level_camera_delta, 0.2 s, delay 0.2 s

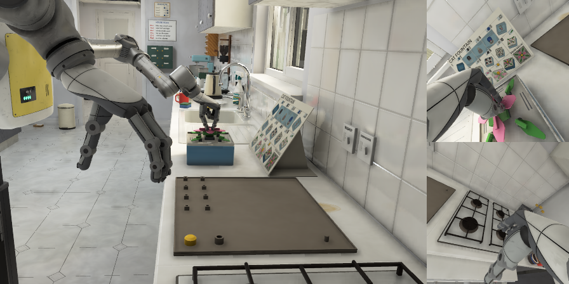R -126 177 528, 0 100 0, 97 0 -25, 104, tips 9 -10 133, 25 112 135, 6 113 135, -11 113 131. L -3 334 1512, 2 100 10, -99 4 -16, 0, tips 17 -41 134, 17 -60 136, 7 -49 68, -11 -46 60. Base. Camera 479, 1 25 97, 100 -3 0

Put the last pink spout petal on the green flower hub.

R500500500t500500500i500500500m500500500 L500505500498498500501t499492498i501508497m500501501r500500500 B500500500
